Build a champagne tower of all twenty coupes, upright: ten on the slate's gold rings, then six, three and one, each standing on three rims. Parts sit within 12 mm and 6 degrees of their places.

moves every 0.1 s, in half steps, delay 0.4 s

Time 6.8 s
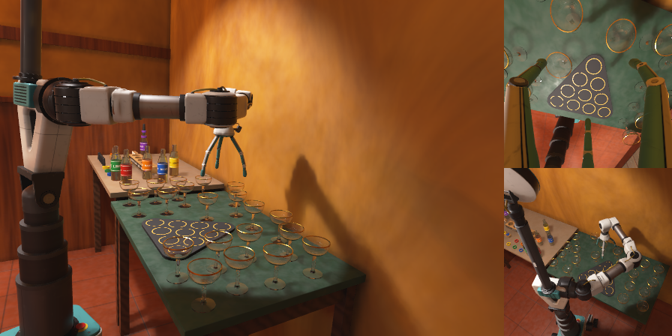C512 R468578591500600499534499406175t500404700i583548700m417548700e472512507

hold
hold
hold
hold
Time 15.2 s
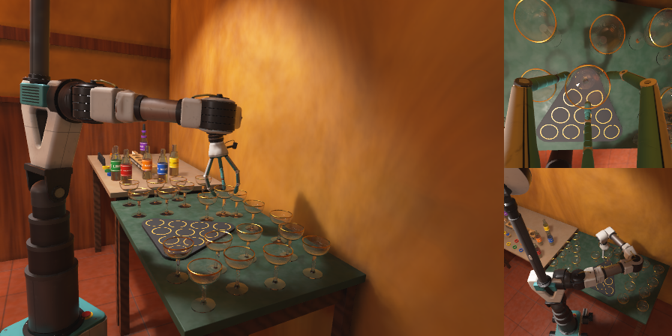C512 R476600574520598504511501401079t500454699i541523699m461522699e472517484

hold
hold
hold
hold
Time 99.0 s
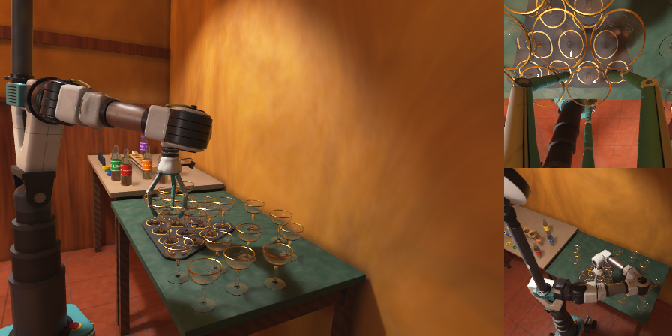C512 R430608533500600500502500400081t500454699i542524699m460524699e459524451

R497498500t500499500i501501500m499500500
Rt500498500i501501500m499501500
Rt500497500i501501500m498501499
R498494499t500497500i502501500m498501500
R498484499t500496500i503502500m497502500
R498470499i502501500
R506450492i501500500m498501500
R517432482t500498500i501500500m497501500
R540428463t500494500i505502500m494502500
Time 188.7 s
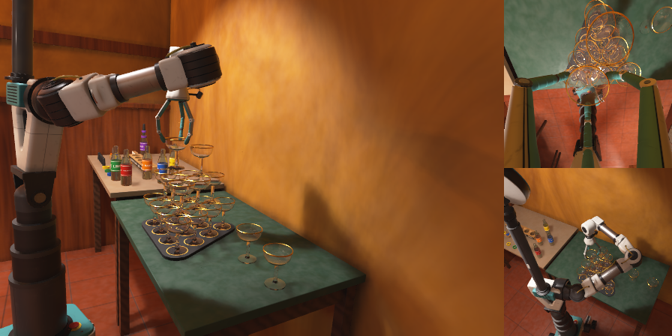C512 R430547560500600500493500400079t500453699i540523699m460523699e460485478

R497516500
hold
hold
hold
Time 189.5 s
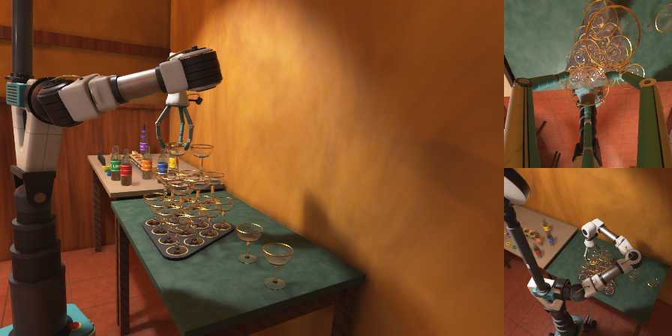C512 R430552560500600500493500400082t500452699i541523699m458523699e461487477

Rt500498500i502501500m499501500
R497494500t500498500i502501500m498501500
R496484499t500495500i505502500m496503500
R498470499t500497500i504502500
R506454492t500498500
R521442483t500498500i502502500m498501500
R549438465t500494500i505503500m495503500e494496447
R576442446i505503500e493506428
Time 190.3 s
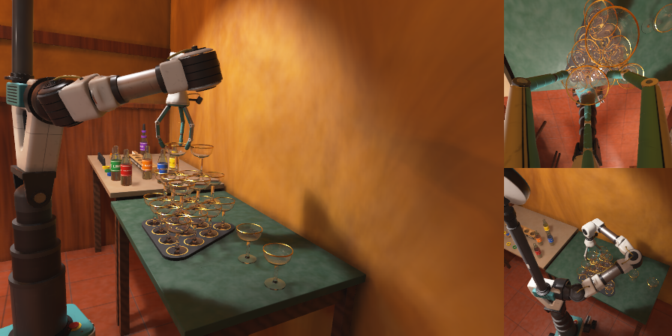C512 R430550560500600500493500400091t500447699i545525699m455526699e461487477

R598454432e493518415
R610470424500498500500e493530413
R618490420e492538414
R619508418498496499500
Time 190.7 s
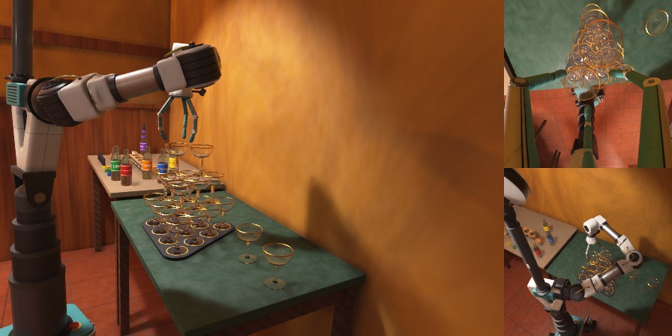C512 R437542556500600500493500400101t500442699i549528699m451528699e460486471

R615526420498496499500
R610540424498496499500
R604558427500496497500
R599574431500496497500
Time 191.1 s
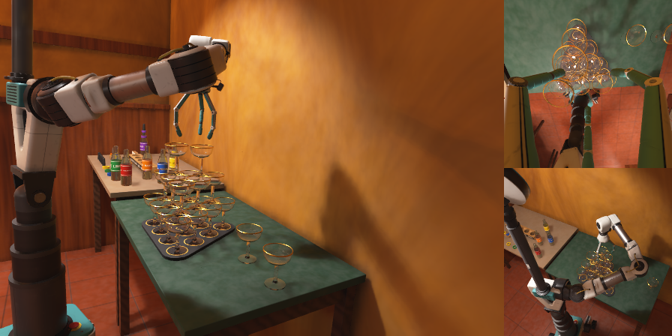C512 R455539543499600501494501400104t500442699i550529699m450529699e459491458

R594592434500496497500
R587604439
R579614446498496499500
R574620449
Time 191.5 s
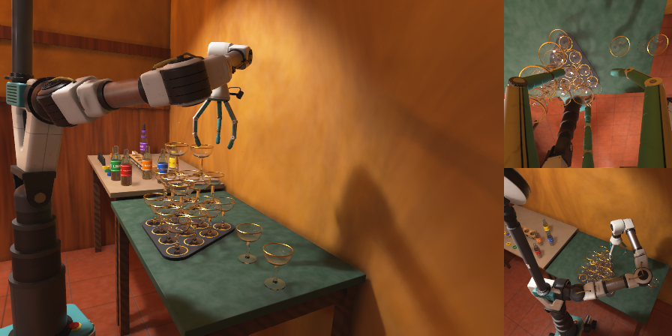C512 R473547532499600500497500400104t500442699i550529699m450529699e457499447

R566626453501496498500e485534470
R565630454501496498500
R561630456501496498500
R555626460500496497500
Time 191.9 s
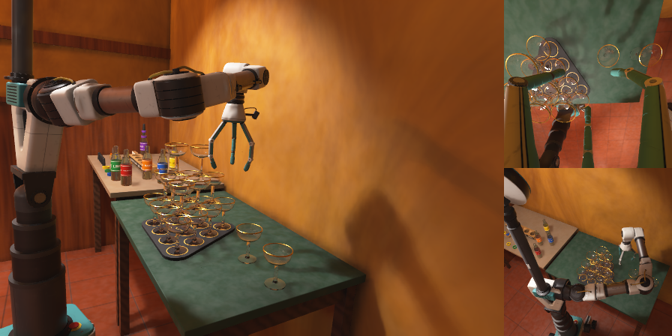C512 R487565522499600500499500400104t500442699i550529699m450529699e455506441

R549614465
R538596472
R523572480
R512548489
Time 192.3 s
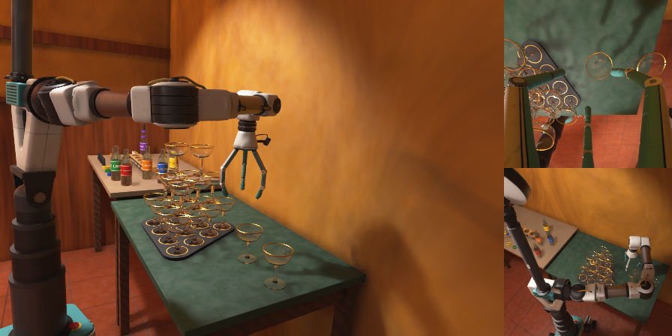C512 R497586516499600500501500400104t500442699i550529699m450529699e454511438

R504528495
hold
R497502500
hold
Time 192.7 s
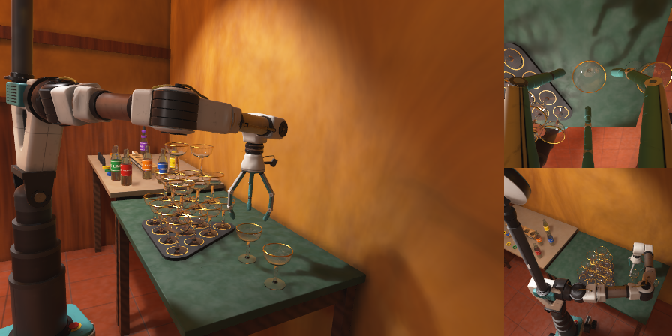C512 R502599512500600500502500400104t500442699i550529699m450529699e454513438

hold
hold
R496508499
R496520499
R496538499
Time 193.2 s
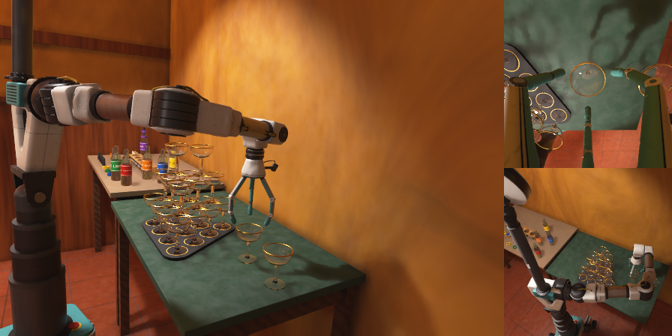C512 R503601512500600500502500400104t500442699i550529699m450529699e454514438

R497548500
R497544500
R497532500t500503500i497499500m503499500
R497518500t500509500i492496500m507496500
Rt500512500i489494500m511494500
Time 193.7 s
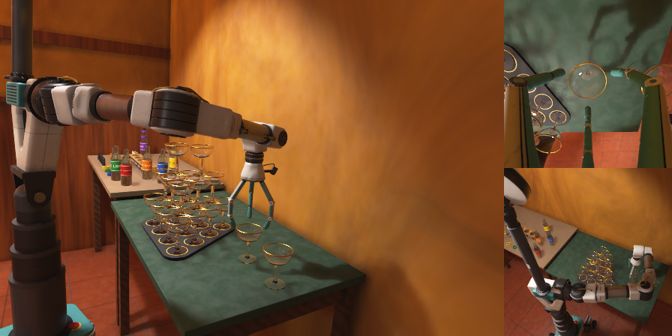C512 R502606512500600500502500400104t500442699i550529699m450529699e454515438

Rt500512500i490494500m510494500
Rt500505500
Rt500508499i490494499m510494499
Rt500512498i484490497m515491497
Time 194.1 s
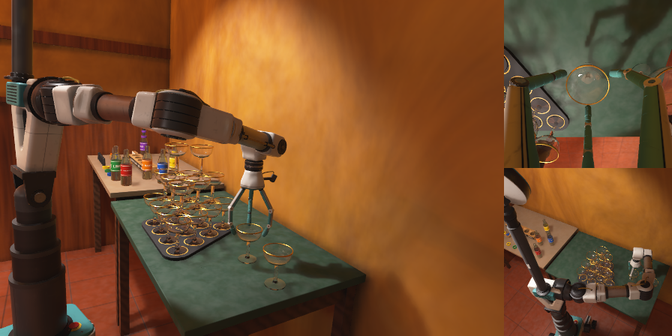C512 R502611512500600500502500400088t500450699i544525699m456526699e455515439

Rm515491498
hold
Ri485491498
R497486500
R494472501
R488446506
R477422510e496484489
R462398516e494482488
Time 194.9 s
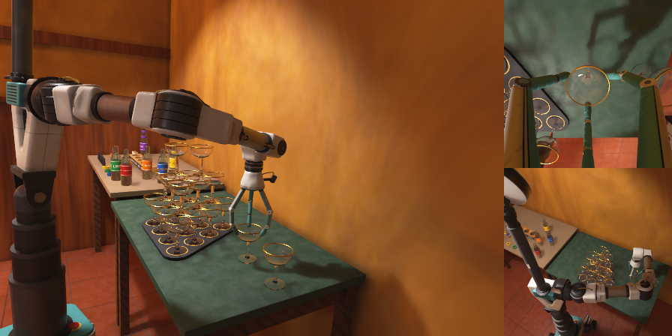C512 R503611512500600500502500400079t500454699i540523699m461523699e455515439

R450382521e494480488
R442372525e495482491
R438368527e497480498
R436368528e499478502
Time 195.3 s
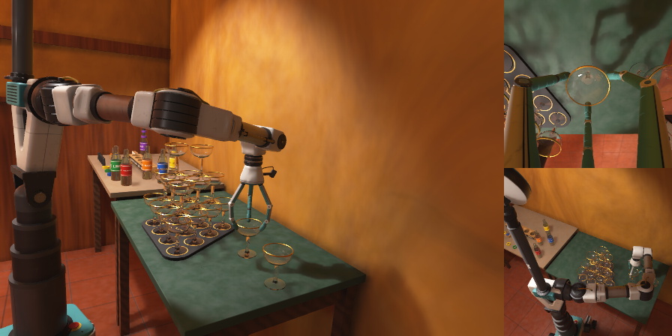C512 R501603513501600500502500400079t500454699i540523699m460523699e454513437

R435370527e501476506
R431372529
R425376533
R420380536
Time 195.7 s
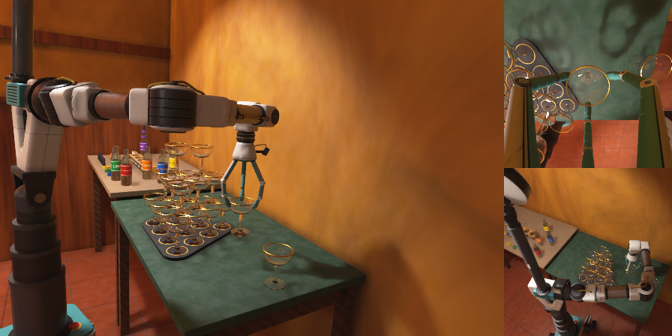C512 R492584516501600500502500400079t500454699i539524699m460523699e453510436

R414386537
R409394540i486490498m515492498
R402402542e510458536
R393412548e510456539
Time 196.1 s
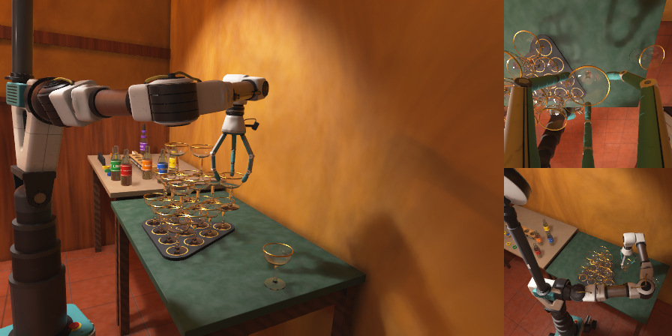C512 R482564521501600500502500400079t500454699i539524699m460523699e454506438

R388424551e511456544
R387436548e509458546
R394452546e508462545
R408474539
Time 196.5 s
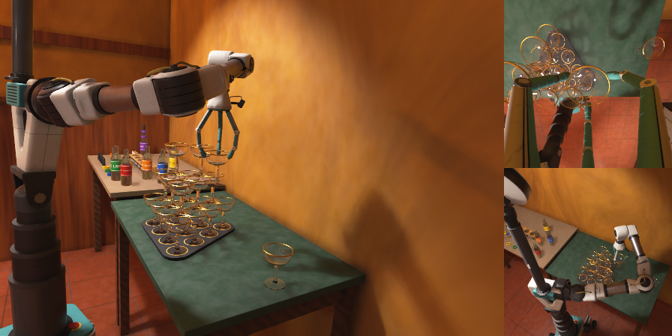C512 R468548528501600500501500400079t500454699i540523699m461523699e456499445

R424496534
R444524525
R463544514
R479546507
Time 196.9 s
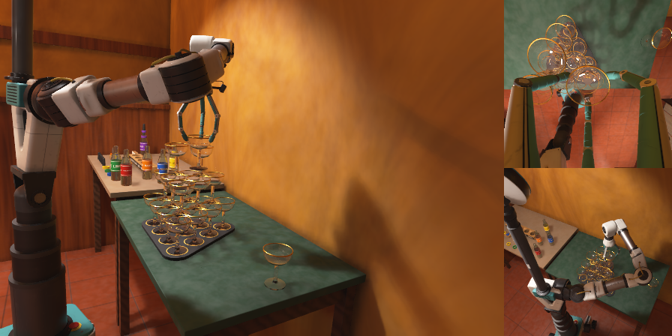C512 R451538536501600500501500400079t500454699i540523699m461523699e457492453

R489538501
R494522501
hold
hold
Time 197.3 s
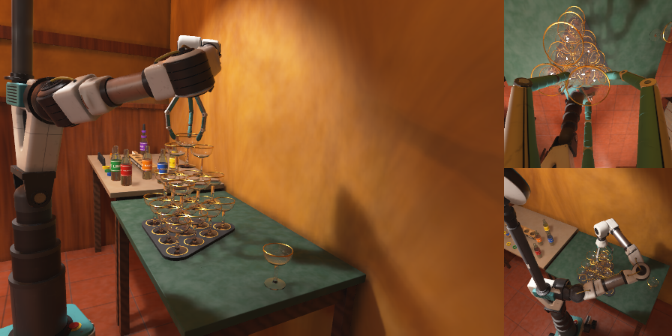C512 R443542540501600500502500400079t500454699i540523699m461523699e458492456

hold
hold
R496506502
R496516502
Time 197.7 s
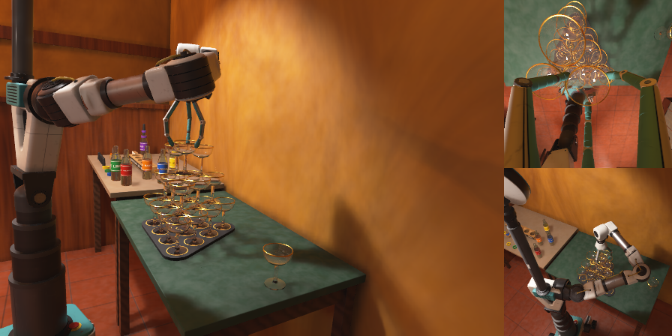C512 R442547540500600500501500400079t500454699i540523699m461523699e459494455

R496524502
R497524500
R497520500
R497516500
R497510500
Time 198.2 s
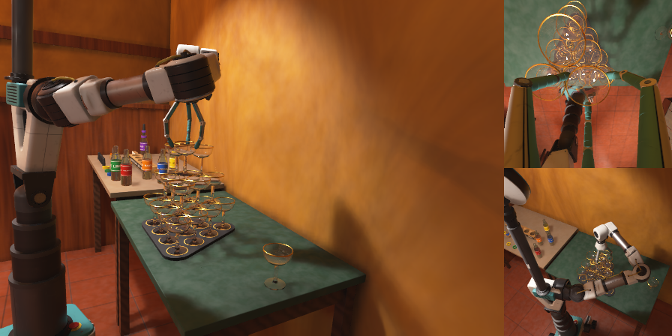C512 R442548540500600500502500400079t500454699i540523699m461523699e459494455

hold
hold
hold
Rt500505500i492495499m507496499
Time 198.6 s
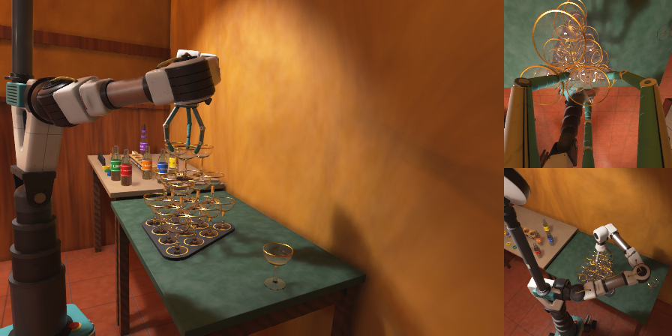C512 R442552540500600500502500400079t500454699i540523699m461523699e459496455

Rt500501500i500500501m500500501
R497496500t500499500i501501500m499501500
Rt500499500i501501500m499501500
Rt500498500i502501500m498501500
R497494500t500497500i502501500m498501500
R496484499t500495500i504502500m495502500
R496470499
R502448494e493484492
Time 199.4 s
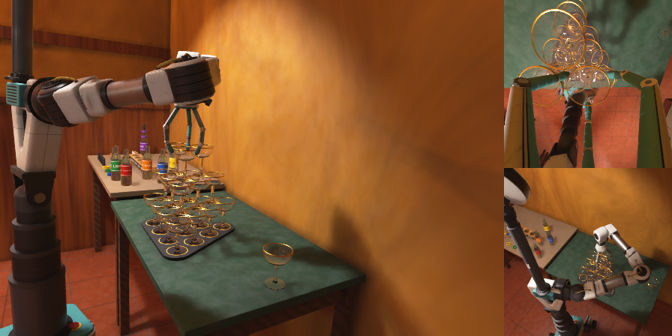C512 R442552540500600500502500400083t500452699i542524699m459524700e459496455

R512434489t500498500i502501500m498501500
R527444476t500494500i505503500m495503500
R543468462
R565500444
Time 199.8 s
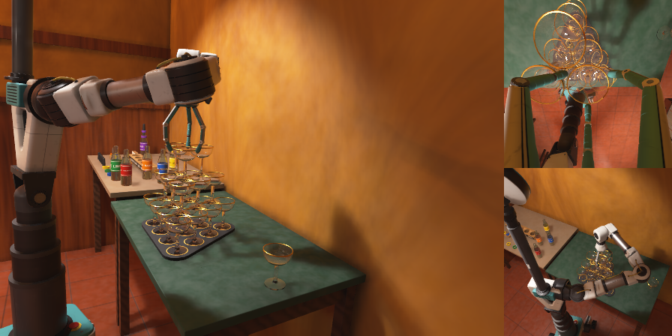C512 R442549540500600500502500400092t500447699i545526699m454526700e459495455

R583526431
R596546421
R601558415
R603564413
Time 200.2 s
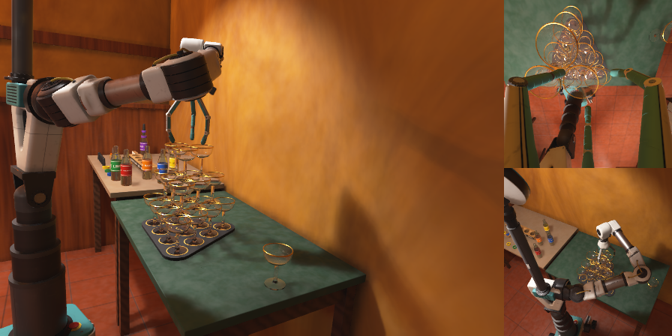C512 R449542535500600500502500400103t500442699i550529699m450529700e457495450

R603566413
R603566413
R603566413
R603566413
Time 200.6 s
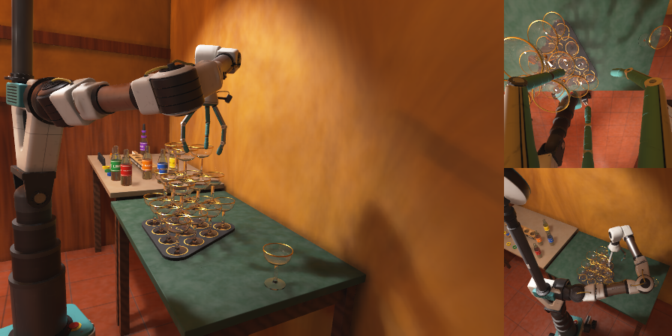C512 R465551522500600500502500400103t500442699i550529699m450529700e453504438

R604568414
R603568416
R603568416
R601568415
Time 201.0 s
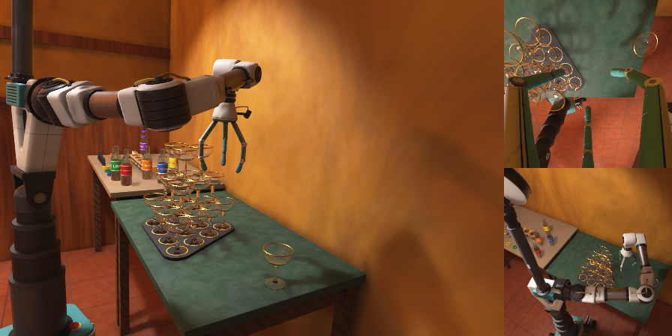C512 R482562508500600500502500400103t500442699i550529699m450529700e449511429

R601568415
R601572415
R599574418
R588576425
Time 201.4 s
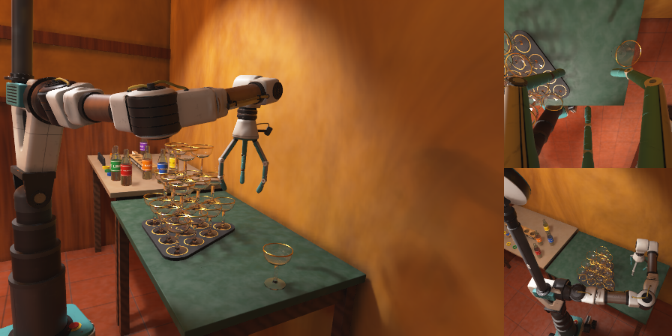C512 R498573495499600500502500400103t500442699i550529699m450529700e446514425

R575578435
R557578451
R542576464
R523562477
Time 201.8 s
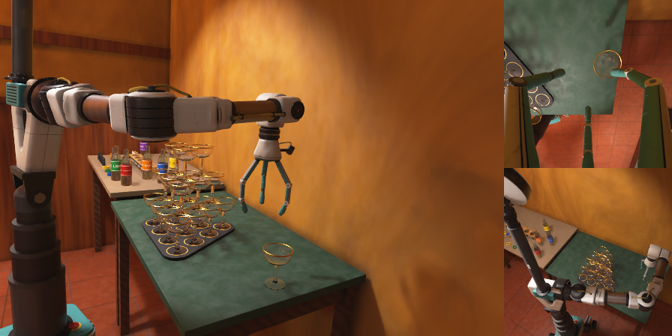C512 R515585482499600500502500400103t500442699i550529699m450529700e446515425

R510544490
R500524497
hold
R497502500
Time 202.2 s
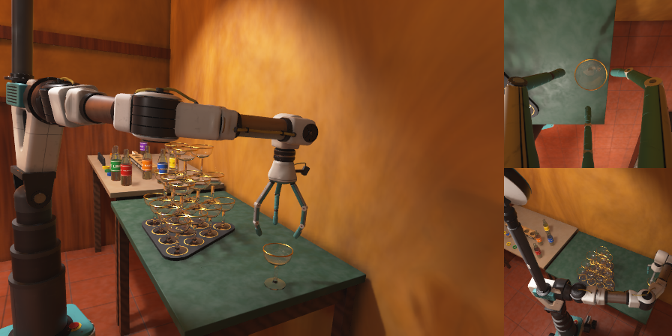C512 R523598475499600500502500400103t500442699i550529699m450529700e447516427

hold
hold
hold
R496508499
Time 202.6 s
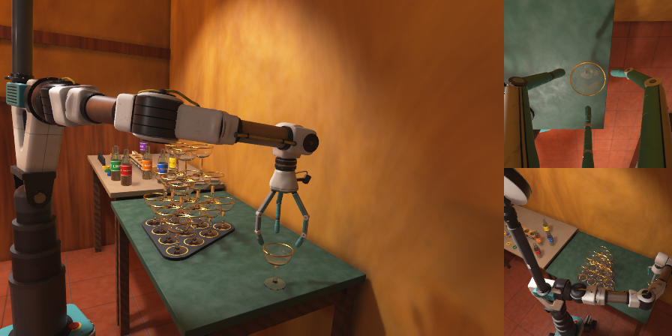C512 R524601475500600500502500400103t500442699i550529699m450529700e448517427

R497520500
R497538500
R499548502
R497544500
R496532499t500504501i498499500m502499500
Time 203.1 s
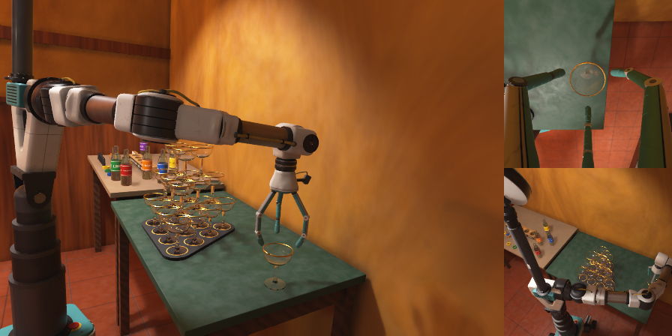C512 R524602475500600500502500400103t500442699i550529699m450529700e448517427

R496518499t500509501i493496500m507496500
R496508502t500513500i490494500m510494500
Rt500511500i490494500m510494500
Rt500503500i496497500m504498500
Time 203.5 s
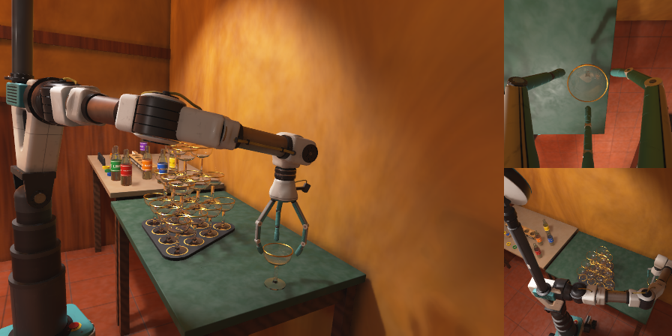C512 R524609475500600500502500400103t500442699i550529699m450529700e449517428

Rt500505499i492495499m508496499
Rt500510498i486492498m514492498
Rt500511498i485492498m514491498
hold
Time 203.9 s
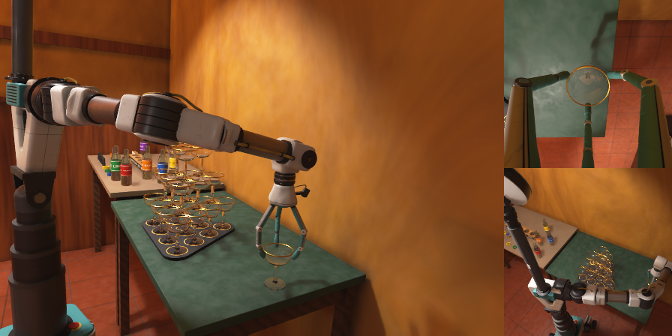C512 R524611475500600500502500400082t500453700i542524700m458524700e449518429

Ri486492498
hold
R496490499
R496478499
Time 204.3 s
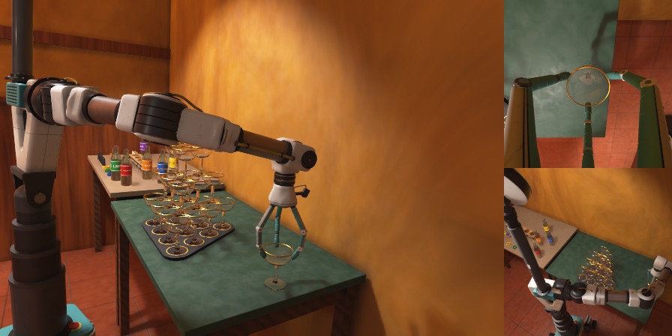C512 R524611475500600500502500400080t500454699i540524699m459523699e449518429

R489460507
R475440521
R455424541
R433414559
R417406575
R409402581
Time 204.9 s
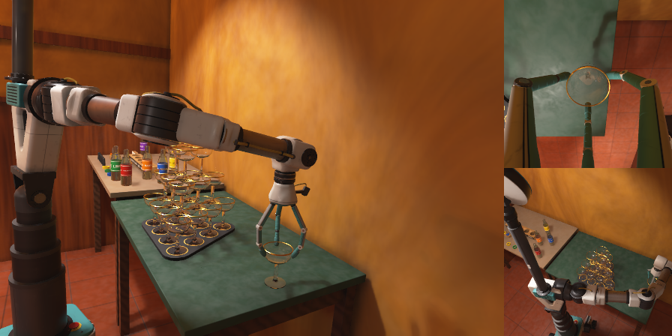C512 R523608475500600500502500400080t500454699i540524699m459523699e448517428

R411396583
R414392579500498503500
R416388576
R419384573
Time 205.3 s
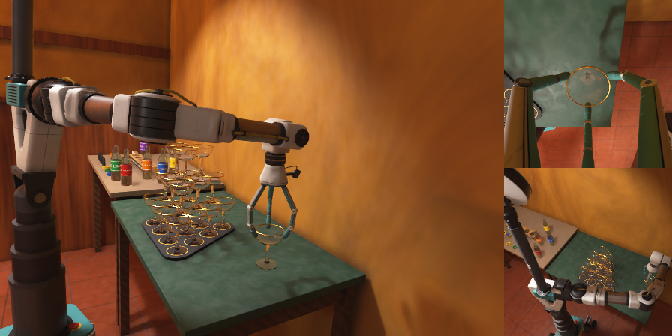C512 R514595485501600500502500400080t500454699i540524699m459523699e446516425

R420382572
R421378570
R424378570
R425378568
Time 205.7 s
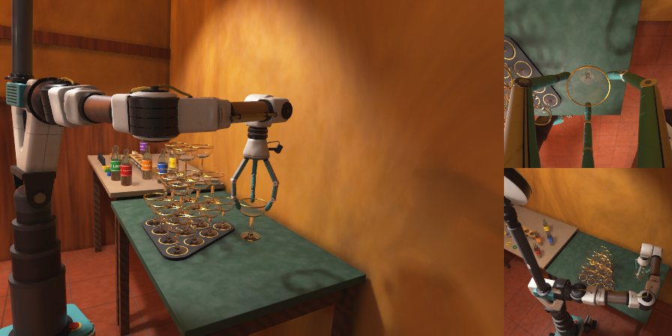C512 R500579497500600500502500400080t500454699i540524699m459523699e447514426

R425378568
R425376568e525452556
R425376568e524442560
R424376567e520432562
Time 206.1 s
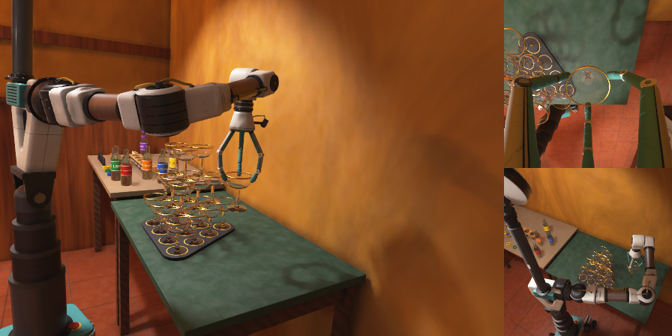C512 R489560509500600500502500400080t500454699i540524699m459523699e451511433

R424376567e514424562
R425376568e506408563
R424376570e497398562
R421378570e490396561
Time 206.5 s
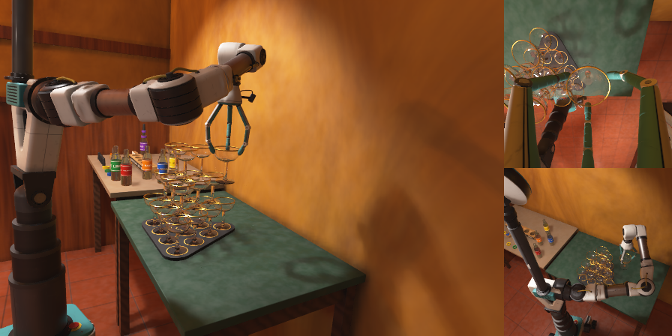C512 R477541520500600500502500400080t500454699i540524699m459523699e455502443

R420386572e481394559
R420400572t500509499i487491498m514492498e472392557
R422420568e468404549
R427446562e475428544
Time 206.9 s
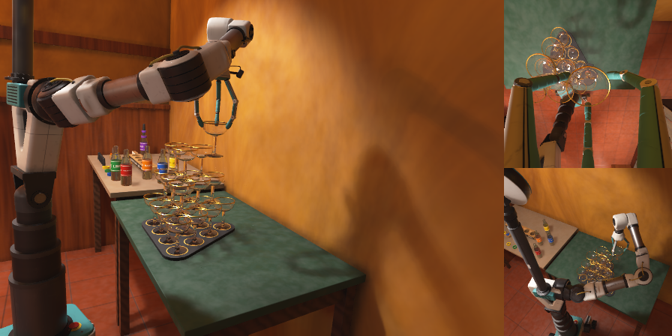C512 R466522531500600500502500400080t500454699i540524699m459523699e456487453

R433480559
R438514555
R446544549
R455562541
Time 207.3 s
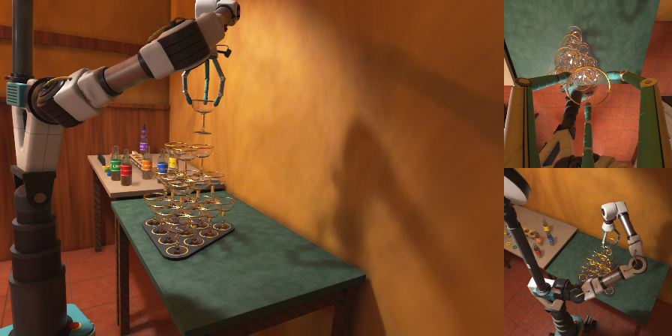C512 R454507542500600500502500400080t500454699i541523699m460524699e451470463

R468564528
R480554515
R489536507
R494518501
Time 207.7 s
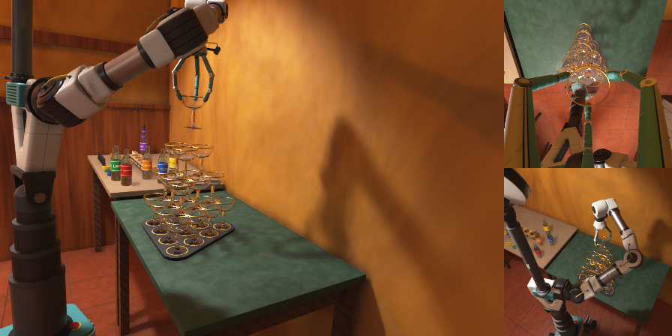C512 R445510551500600500502500400080t500454699i541523699m460524699e451468468

hold
Ri486492498m513491498
hold
hold
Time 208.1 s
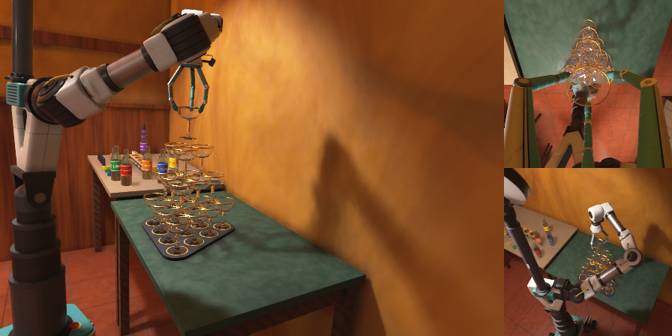C512 R442518553500600500502500400080t500454699i541523699m460524699e453471469

R497506500e499502494
R497514500
R497522500
R496524502
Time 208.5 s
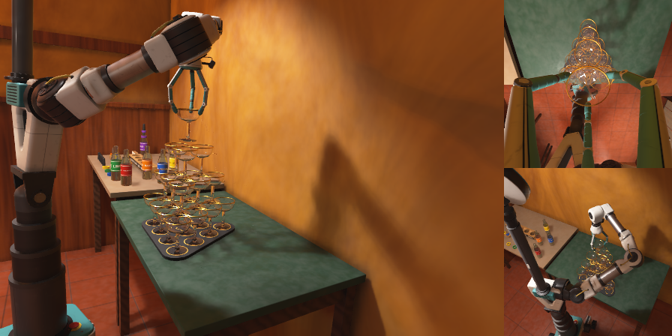C512 R442519553500600500502500400080t500454699i541523699m459523699e453471469

R497522500
R496516499
R496508499
hold
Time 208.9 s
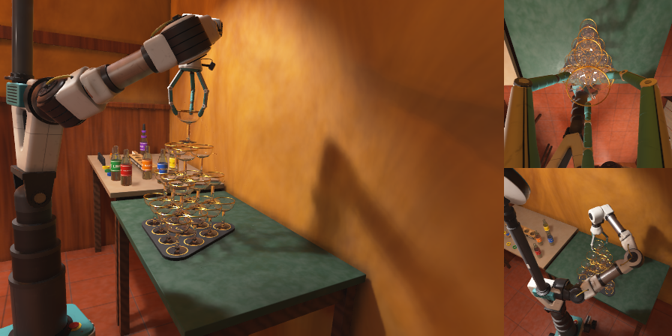C512 R442521553500600500502500400080t500454699i541523699m459523699e453472468

hold
hold
hold
Rt500505499i493496499m507496499
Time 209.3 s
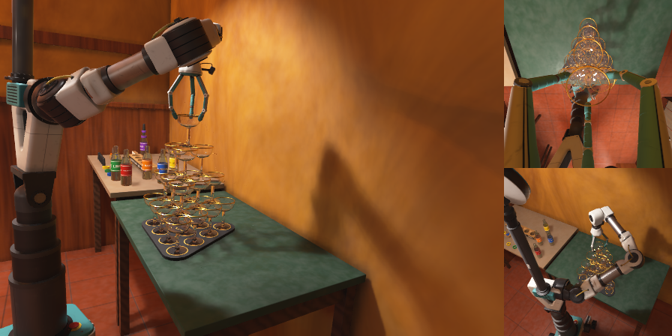C512 R442524553500600500502500400080t500454699i540523699m459523699e454473468

Rt500501500i500500501m500500501
R497496500t500499500i501501500m499501500
Rt500498500i501501500m499501500
Rt500498500i502501500m498501500
R497494500t500497500i502501500m498501500
R497486500t500496500i504502500m497502500
R496472499
R497450495t500498501
R498428486t500498501i502501500m498501500
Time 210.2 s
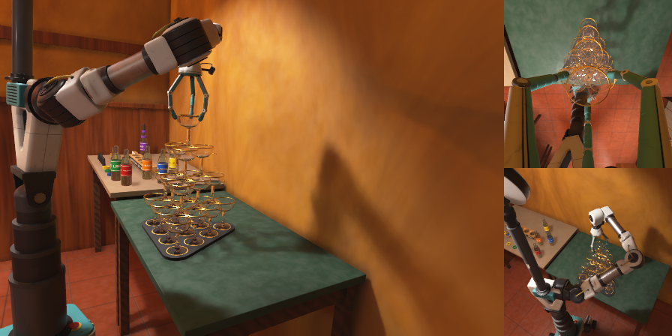C512 R442524553500600500502500400086t500451699i543525699m457525700e454473468

R504416463t500494500i505503500m495503500e486482476
R509416438t500495500
R514428406
R518446384
